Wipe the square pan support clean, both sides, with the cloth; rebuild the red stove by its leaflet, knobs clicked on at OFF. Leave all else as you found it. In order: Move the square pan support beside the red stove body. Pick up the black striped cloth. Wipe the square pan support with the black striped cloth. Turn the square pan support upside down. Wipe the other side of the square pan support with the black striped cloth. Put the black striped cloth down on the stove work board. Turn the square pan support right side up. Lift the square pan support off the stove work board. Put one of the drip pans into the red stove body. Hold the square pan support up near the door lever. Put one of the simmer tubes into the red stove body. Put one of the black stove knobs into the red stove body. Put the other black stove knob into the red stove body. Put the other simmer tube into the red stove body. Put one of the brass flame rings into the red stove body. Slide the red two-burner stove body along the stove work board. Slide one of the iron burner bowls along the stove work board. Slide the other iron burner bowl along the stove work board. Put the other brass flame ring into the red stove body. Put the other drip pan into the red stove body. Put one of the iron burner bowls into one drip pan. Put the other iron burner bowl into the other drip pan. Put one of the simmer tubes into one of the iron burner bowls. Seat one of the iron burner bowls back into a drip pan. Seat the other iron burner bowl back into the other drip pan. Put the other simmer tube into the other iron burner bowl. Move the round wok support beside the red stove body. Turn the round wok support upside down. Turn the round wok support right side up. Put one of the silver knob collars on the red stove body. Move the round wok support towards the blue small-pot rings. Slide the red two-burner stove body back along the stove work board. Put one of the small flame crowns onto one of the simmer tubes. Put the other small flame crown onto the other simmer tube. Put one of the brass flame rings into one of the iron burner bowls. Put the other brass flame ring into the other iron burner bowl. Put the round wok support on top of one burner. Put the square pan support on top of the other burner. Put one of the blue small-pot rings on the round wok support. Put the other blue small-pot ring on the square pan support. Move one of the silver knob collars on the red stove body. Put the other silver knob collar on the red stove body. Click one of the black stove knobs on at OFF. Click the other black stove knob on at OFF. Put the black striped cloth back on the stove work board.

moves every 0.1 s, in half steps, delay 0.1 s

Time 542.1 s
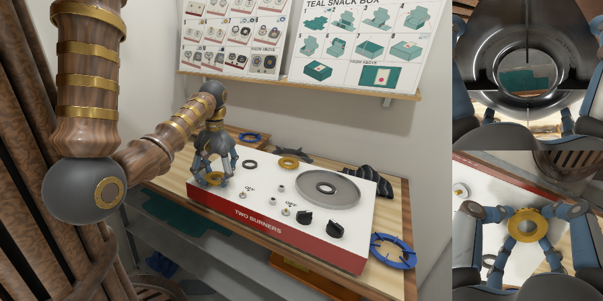C528 R489614410500600500446500584076t500452678i548500679m500548679r452499679e446554316 L359616413512598513401512495195t500626667i627500667m500373667r373500667e321536305

Rt500498500i502500500m500502500r498500500 Lt494458511
Rt500493500i508500500m500507500r493500500 Lt494458511
Ri507500500 Lt494459511
Lt494459511
Lt494458511
R500496500 Lt494458511
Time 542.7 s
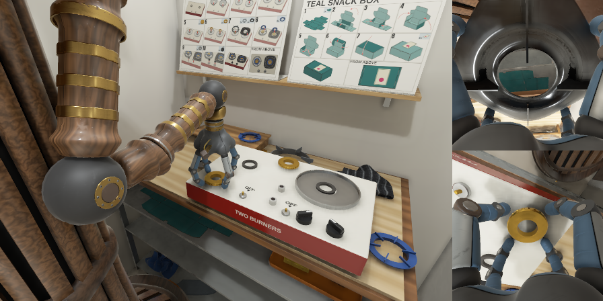C528 R489614410500600500446500584091t500445679i555500679m500555679r445500679e446554316 L359616413512598513401512495195t500626667i627500667m500373667r373500667e321536305

R500488500 Lt494458511
R496480506 Lt494459511
R492472524 Lt494459511
R488470542 Lt494458511
R483476563 Lt494458511
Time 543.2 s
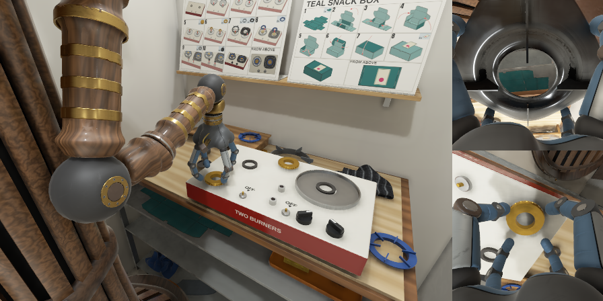C528 R488609413500600500446500584091t500444679i556500679m500555679r445500679e447555318 L359616413512598513401512495195t500626667i627500667m500373667r373500667e321536305

R481486568 Lt494458511
R485492555 Lt494459511
R490494534 Lt494459511
R495496516 Lt494458511
Lt494458511
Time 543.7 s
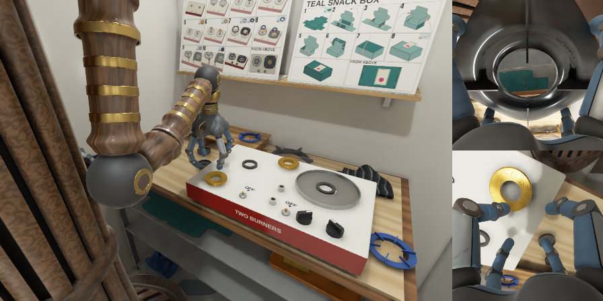C528 R484606427500600500446500584091t500444679i556500679m500555679r445500679e451561332 L359616413512598513401512495195t500626667i627500667m500373667r373500667e321536305

Lt494458511
Lt494459511
Rt500498500i502500500m500502500r498500500 Lt494459511
Rt500483503i517500502m500518502r482500502 Lt494458511
Rt500455500i546500499m500546499r454500499 Lt494458511
Rt500436488i567500488m500568488r432500488 Lt494459511
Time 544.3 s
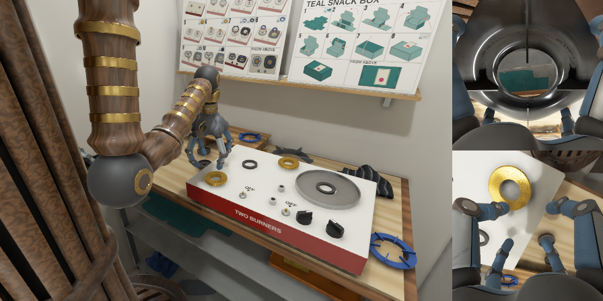C528 R484606427500600500446500584101t500439680i560500680m500560680r440500680e451561332 L359616413512598513401512495195t500626667i627500667m500373667r373500667e321536305

Rt500442479i563500480m500563480r437500480 Lt494459511
Rt500464481 Lt494458511
Rt500484490m500518490 Lt494458511
Lt494459511
Rt500492493i502500499 Lt494459511
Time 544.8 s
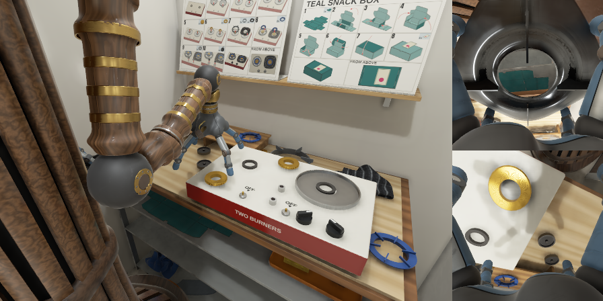C528 R484606427500600500446500584195t500371666i636500663m500636663r365500663e451561332 L359616413512598513401512495195t500626667i627500667m500373667r373500667e321536305

Lt494458511
Rt500500499 Lt494458511
R498500501t500507506i495500502m500495502r505500502 Lt494459511
R493500513500502500500t500513511i489500506m500489506r511500506 Lt494459511
R485502528500506500500t500512510i487500508m500487508r513500508 Lt494458511
R474504549500512500500t500510508i488500508m500488508r511500508 Lt494458511
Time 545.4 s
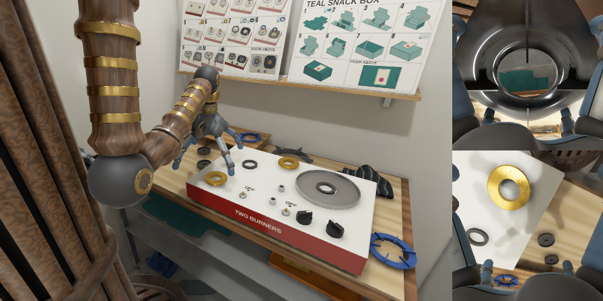C528 R484606428500600500446500584195t500370665i633500664m500633664r369500665e451561333 L359616413512598513401512495195t500626667i627500667m500373667r373500667e321536305

R464504566500516500500t500503502i493500505r505500504 Lt494459511
R455506584500518500500t500502502i495500504m500494504r503500503 Lt494459511
R451506593500520500500t500499499i497500502m500497502r503500502 Lt494458511
R448506596501522502500t500507503i486500506m500487506r514500506 Lt494458511
R448506596501522502500t500502501i499500500m500499500r501500500 Lt494459511
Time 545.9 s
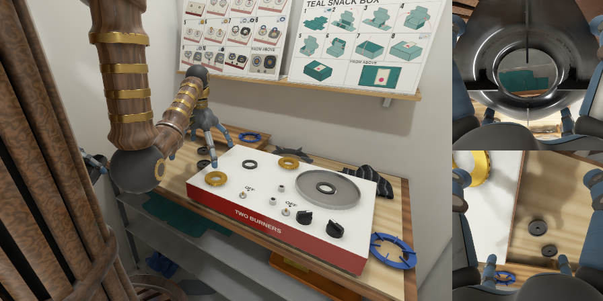C528 R474608447500600499460501592195t500378672i621500673m500621673r380500673e453565349 L359616413512598513401512495195t500626667i627500667m500373667r373500667e321536305

R446506597503522501500 Lt494459511
R448506596503522501500 Lt494458511
R449506593501522502500 Lt494458511
R447506594501522502500 Lt494459511
R447506594503522501500 Lt494459511r563498512
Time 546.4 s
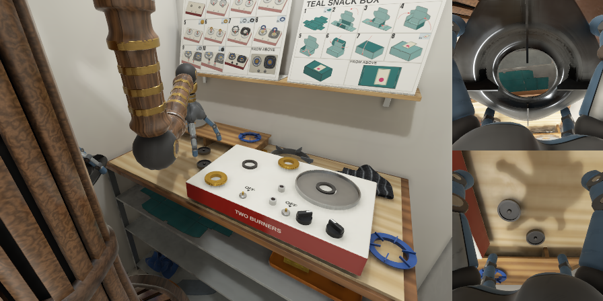C528 R460610474500600499481501598195t500381673i619500673m500619673r381500673e455566374 L359616413512598513401512495195t500626667i627500667m500373667r373500667e321536305

R450506595503522501500 Lt494458511
R447506594503520501500 Lt494458511
R449506593503520501500 Lt494459511
R450506591503522501500 Lt494459511
R453508584503520501500 Lt494459511
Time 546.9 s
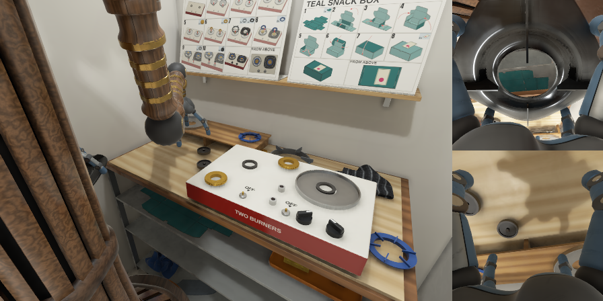C528 R445612500501600499502501600195t500381673i619500673m500619673r381500673e455562399 L359616413512598513401512495195t500626667i627500667m500373667r373500667e321536305

R463512568503514501500 Lt494459511
R473514548504510503500 Lt494459511r563499512
R486512525504506503500 Lt494459511
R496510509 Lt494458511
R500504500 Lt494458511
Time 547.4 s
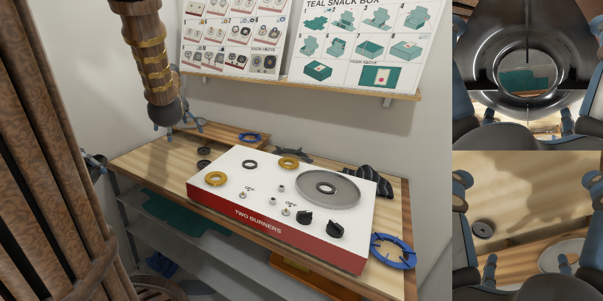C528 R436615517500600499515500599195t500381673i619500673m500619673r381500673e453555415 L359616413512598513401513495195t500626667i627500667m500373667r373500667e321535305

Lt494459511
Lt494459511
R499500498500502500500 Lt494459511
Lt494458511
R501498497500500500500 Lt494458511
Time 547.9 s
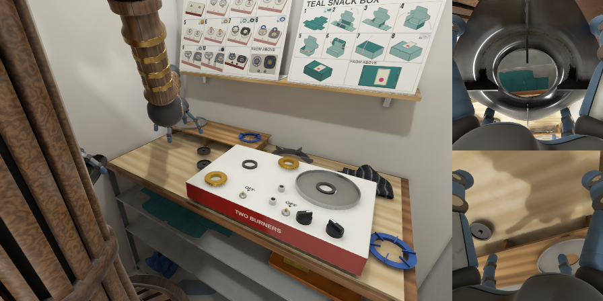C528 R436616517500600500515500599195t500381673i619500673m500619673r381500673e452555415 L359616413512598513401513495195t500626667i627500667m500373667r373500667e321536305

Lt494459511
Lt494459511
R503498496 Lt494459511
Lt494458511
Lt494458511
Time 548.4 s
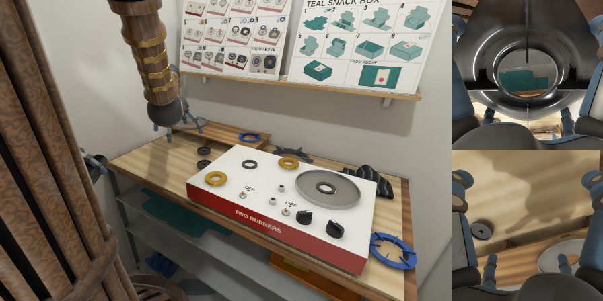C528 R436616517500600500515500599195t500381673i619500673m500619673r381500673e452555415 L359616413512598513401513495195t500626667i627500667m500373667r373500667e321535305

R501498497 Lt494459511
Lt494459511
Lt494459511
R501500497 Lt494458511
R499506498 Lt494458511
R499514498 Lt494459511
R498518496 Lt494459511
R496518488 Lt494459511
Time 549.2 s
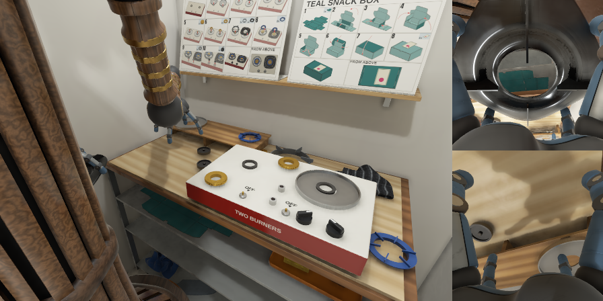C528 R436618517500600500515500599195t500381673i619500673m500619673r381500673e452556414 L359616413512598513401513495195t500626667i627500667m500373667r373500667e321536305

R494514476 Lt494458511
R491506464 Lt494458511
R488502454 Lt494459511
R488498450 Lt494459511
R488498450 Lt494459511
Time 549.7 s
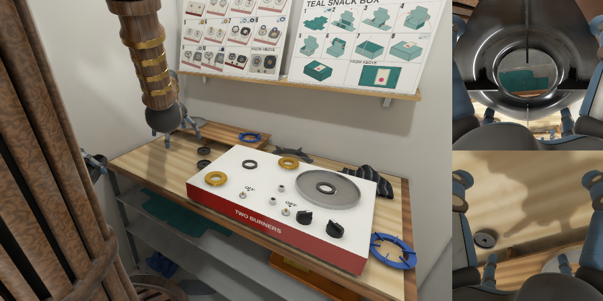C528 R434621510500600500515500599195t500381673i619500673m500621672r381500673e452558408 L359616413512598513401513495195t500626667i627500667m500373667r373500667e321535305

R487500453m501499501 Lt494458511
R488502454 Lt494458511
R491500464m501498502 Lt494459511i433499513
R494498474 Lt494459511
R497496486m500496502 Lt494459511
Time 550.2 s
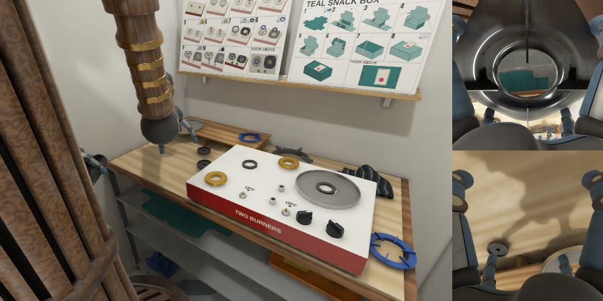C528 R431621499500600501515499599195t500380673i619500673m500622672r381500673e452562397 L359616413512598513401513495195t500626667i627500667m500373667r373500667e321536305

R501490497 Lt494458511
R503482510 Lt494458511
R505474518500498500500 Lt494459511
R508474529500494500500m500501500 Lt494459511
R511476544500490500500m500501499 Lt494458511
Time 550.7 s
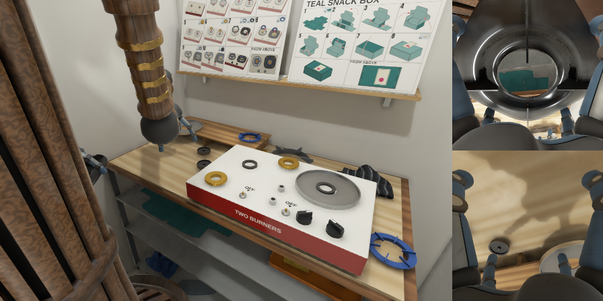C528 R431617499500600500515500599195t500380673i619500673m500618674r381500673e452562398 L359616413512598513401513495195t500626667i627500667m500373667r373500667e321536305

R512482559500488500500 Lt494458511
R514490567500486500500 Lt494459511
R516496571500486500500 Lt494459511
R517496572500486500500 Lt494458511
R517494572503484501500 Lt494458511
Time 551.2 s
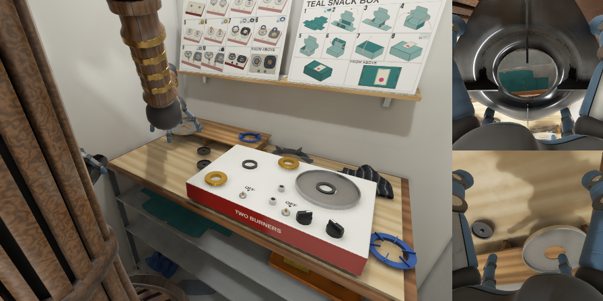C528 R434614515500600499503501600195t500380673i619500673m500619673r381500673e452556414 L359616413512598513401513495195t500626667i627500667m500373667r373500667e321536305

R516494571503484501500 Lt494459511
R515494569503484501500 Lt494459511
R516494571502484499500 Lt494458511r563500512
R515494564502486499500 Lt494458511m500566512
R510494555503490501500 Lt494458511
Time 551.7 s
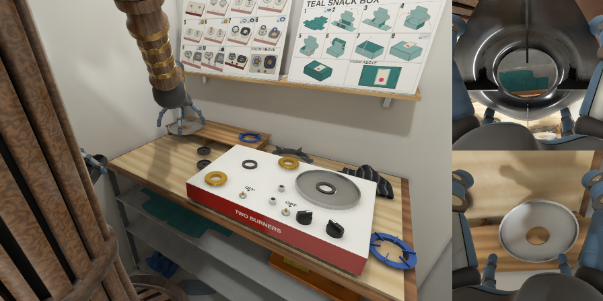C528 R439613535500600499488501599195t500380673i619500673m500619673r381500673e453545433 L359616413512598513401512495195t500626667i627500667m500373667r373500667e321535305

R508496541503492501500 Lt494458511r562499512
R506496526502494499500 Lt494458511
R504496512 Lt494458511
Lt494459511
Lt494459511
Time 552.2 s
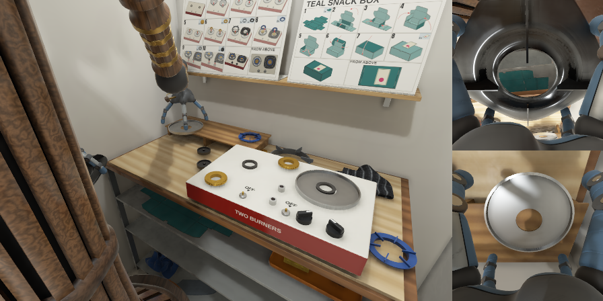C528 R441613546500600499481501598195t500380673i619500673m500619673r381500673e454536443 L359616413512598513401513495195t500626667i627500667m500373667r373500667e321535305

Lt494458511
Lt494458511
Lt494458511
Lt494458511
R499500498 Lt494458511
Lt494458511
Lt494458511
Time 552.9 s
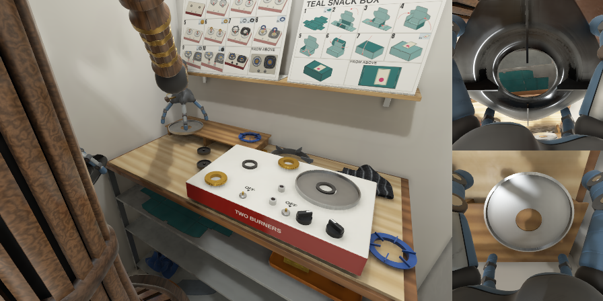C528 R441613546500600500481500598195t500380673i619500673m500619673r381500673e454536443 L359616413512598513401513495195t500626667i627500667m500373667r373500667e321535305

Lt494459511
Lt494459511
Lt494458511
R500504500 Lt494458511
R501512502501500502500 Lt494458511
R502518504 Lt494458511
R504522503 Lt494458511
R503522501 Lt494458511
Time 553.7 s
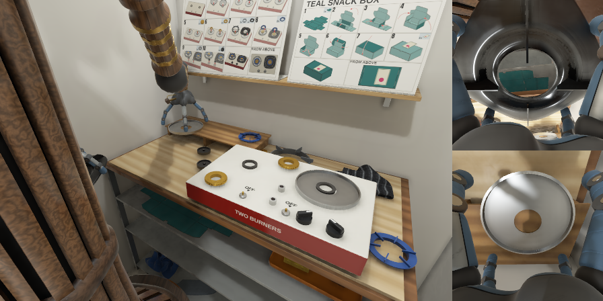C528 R441616547500600500481500598195t500380673i619500673m500619673r381500673e454536444 L359616413512598513401513495195t500626667i627500667m500373667r373500667e321535305

R502518499 Lt494458511
R500510500 Lt494459511
R501506497 Lt494459511
Lt494458511
Lt494458511
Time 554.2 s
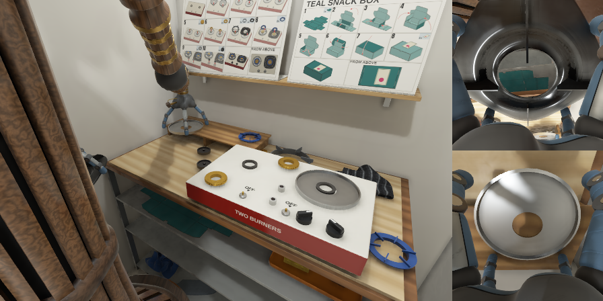C528 R441620547500600500481500598195t500380673i619500673m500619673r381500673e453534445 L359616413512598513401513495195t500626667i627500667m500373667r373500667e321535305

Lt494458511
Rt500504503i497500502m500497502r503500502 Lt494458511
Rt500510506i492500505m500492505r509500505 Lt494458511
Rt500512506i489500506m500489506r511500506 Lt494458511
Rt500510503i489500504m500489504r511500504 Lt494458511
Rt500507501i489500502m500489502r510500502 Lt494458511
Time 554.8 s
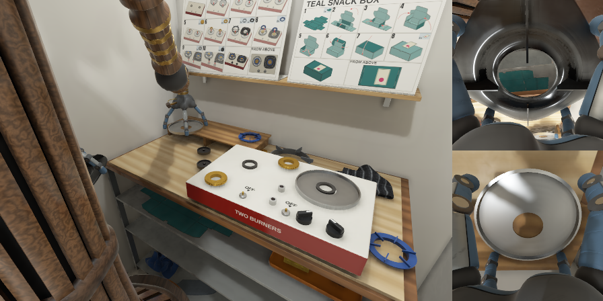C528 R441621547500600500481500598195t500389678i613500677m500613677r388500677e453535444 L359616413512598513401513495195t500626667i627500667m500373667r373500667e321535305

Ri489500501m500489501r512500501 Lt494459511
Rt500493497i497500501m500496501r503501501 Lt494459511
Rt500501501i485500505m500485505r514501505 Lt494458511
Rt500512504i473501507m499474507r526501507 Lt494458511
Rt500517504i466501506m499467506r534501506 Lt494458511
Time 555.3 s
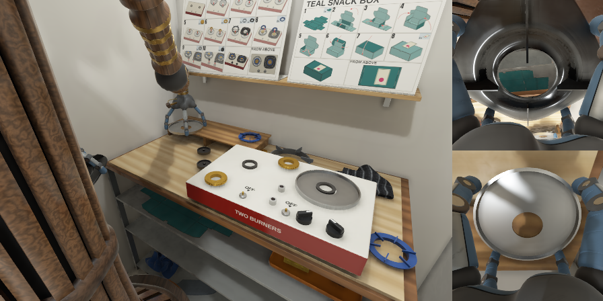C528 R441621547500600500481500598195t500390678i606499678m501605678r394499679e453535444 L359616413512598513401513495195t500626667i627500667m500373667r373500667e321535305

Lt494458511
Rm500469505 Lt494458511
Rt500514504r534503506 Lt494458511
Lt494458511
R499498498 Lt494458511
R499494498 Lt494459511r563499512
R499490494 Lt494459511
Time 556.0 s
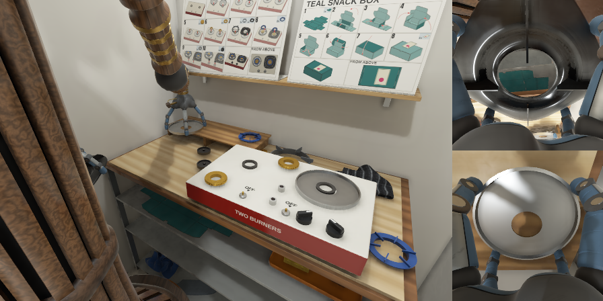C528 R441620547500600500481500598191t500392679i605498679m501603680r395498679e453535444 L359616413512598513401513495195t500626667i627500667m500373667r373500667e321535305

R496486484 Lt494458511r562499512
R493484472 Lt494458511
R488484459 Lt494458511
R484488447 Lt494458511r563499512
R483494437 Lt494458511
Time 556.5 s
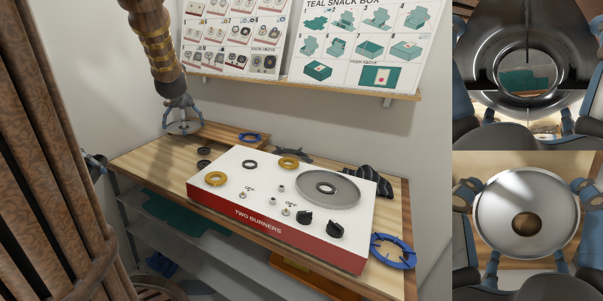C528 R439617541500600501481499598191t500392679i605498679m501603680r395498679e453540438 L359616413512598513401513495195t500626667i627500667m500373667r373500667e321535305

R481498431 Lt494458511m501566512r562499512
R481498427 Lt494458511
R481500429i467503506m499470505 Lt494459511
R482504430 Lt494459511r563499512
R482510435 Lt494458511
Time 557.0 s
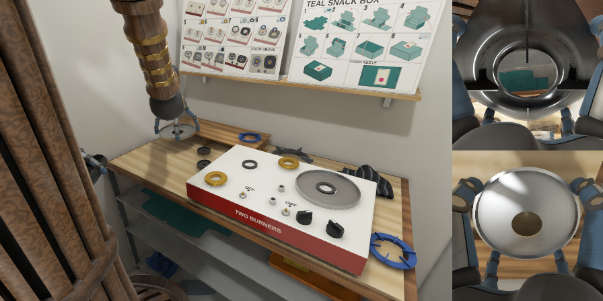C528 R433617522500600501481499598191t500392679i605498679m501603680r395498679e453552421 L359616413512598513401513495195t500626667i627500667m500373667r373500667e321535305

R485520445 Lt494458511
R487530457 Lt494458511
R493542472 Lt494459511
R496548484 Lt494459511
R498548492 Lt494458511
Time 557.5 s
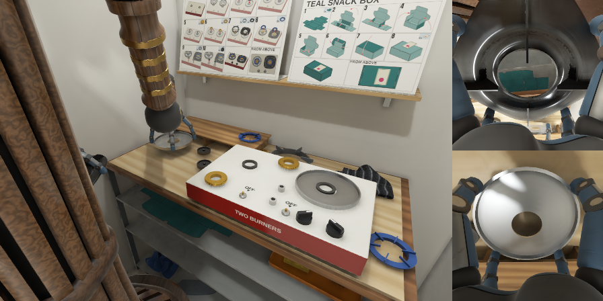C528 R430626511500600500481500598191t500393679i605498680m501603680r394498679e452558409 L359616413512598513401513495195t500626667i627500667m500373667r373500667e321536305

R501540497 Lt494458511
R502530499 Lt494458511
R502518499 Lt494459511
R501510497 Lt494459511
R499504498 Lt494458511
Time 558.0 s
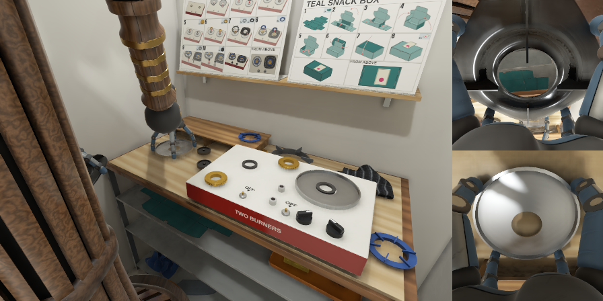C528 R430635510500600500481500598191t500393679i605498680m501603680r394498679e452558409 L359616413512598513401513495195t500626667i627500667m500373667r373500667e321536305

Lt494458511
Ri467503505m498470505r534504506 Lt494458511
Lt494459511
Lt494459511
Rt500509503i479502505m499481504r522503505 Lt494458511
Rt500502501i495500502m500495502r505501502 Lt494458511
Rt500499500i501500500m500501500r499500500 Lt494458511
Rt500499500i501500500m500501500r499500500 Lt494459511
Rt500498500i502500500m500501500r499500500 Lt494459511
Rt500498500i502500500m500502500r498500500 Lt494458511
R501500497t500494497i506500497m500507497r494501497 Lt494458511
Rt500493496i508501496m500510496r492501496 Lt494458511
Lt494459511
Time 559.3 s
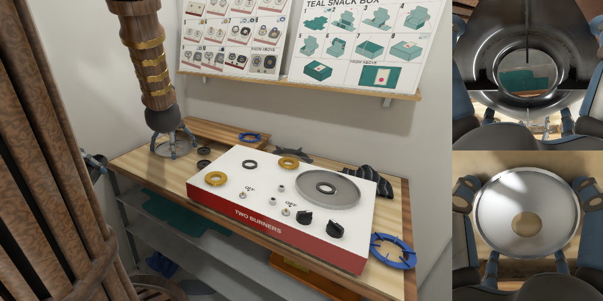C528 R430635510500600500481500598195t500388678i609499679m500608679r390498678e452558408 L359616413512598513401513495195t500626667i627500667m500373667r373500667e321536305

Ri505501498r496501498 Lt494459511
Rm500502499 Lt494458511
Rm500501499 Lt494458511
Lt494458511
Lt494459511
R502496499 Lt494459511
R502488499 Lt494458511
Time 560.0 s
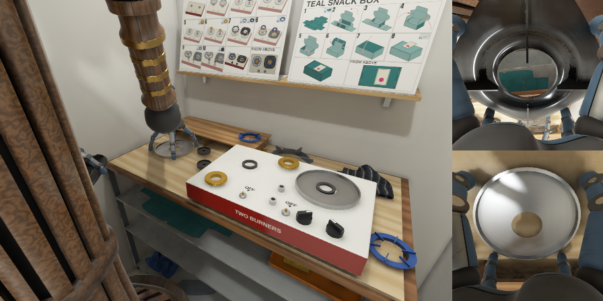C528 R430636510500600500481500598195t500382675i617500675m500617675r383500675e452558408 L359616413512598513401513495195t500626667i627500667m500373667r373500667e321536305

R499478498500496500500 Lt494458511
R497468495500488500500 Lt494458511
R495460489500476500500 Lt494459511
R493454486500458500500 Lt494459511
R491456482500446500500 Lt494458511
